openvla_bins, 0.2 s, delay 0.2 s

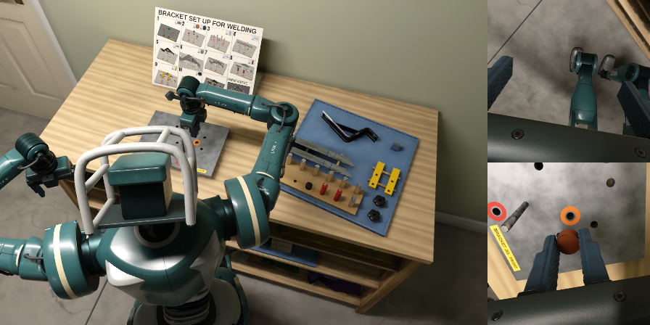R -169 -110 1377, -1 55 84, 29 -80 53, 22. L -544 75 1187, -1 54 84, 96 -24 17, 110. Base. Camera 1200, 1 -54 -84

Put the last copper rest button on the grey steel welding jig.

127 132 135 128 128 128 0 128 128 128 128 128 128 255 128 128 128
